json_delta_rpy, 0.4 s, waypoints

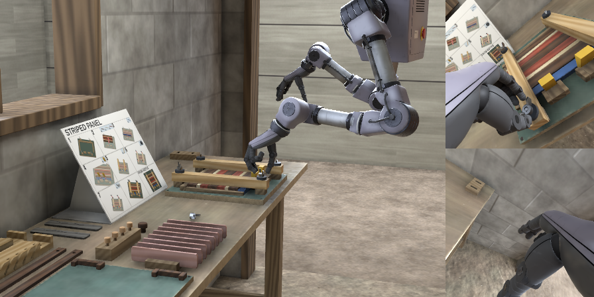R 480 -340 237, 0 0 -100, 100 0 0, 96, tips 15 -12 123, 26 105 124, 5 106 125, -16 106 122, -40 102 103. L 307 336 100, -1 0 -100, -99 -16 0, 26, tips 15 -27 125, 22 -68 125, 5 -67 125, -11 -40 66, -27 -38 59. Base. Camera -558 2257 597, 45 -87 -20, -89 -46 1

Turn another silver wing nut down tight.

{"right": {"position": {"x": -0.2, "y": 0.2, "z": -0.1}, "thumb": {"thumb_x": 0.0, "thumb_y": 0.1, "thumb_z": 0.0}, "index": {"index_x": 0.0, "index_y": -0.1, "index_z": 0.0}, "ring": {"ring_x": 0.0, "ring_y": -0.1, "ring_z": 0.0}}, "left": {"position": {"x": 1.7, "y": 0.2, "z": -4.9}, "rotation": {"roll": 0.0, "pitch": 0.0, "yaw": -14.0}, "grip": 0.18, "thumb": {"thumb_x": 0.1, "thumb_y": -6.4, "thumb_z": -1.2}, "index": {"index_x": 0.0, "index_y": 3.6, "index_z": -0.5}, "middle": {"middle_x": 0.0, "middle_y": 3.6, "middle_z": -1.0}, "ring": {"ring_x": -0.2, "ring_y": 0.0, "ring_z": 0.1}, "little": {"little_x": -0.3, "little_y": 0.1, "little_z": 0.1}}, "base": {"forward": -0.1, "left": 0.0, "turn_left": 0.0}}
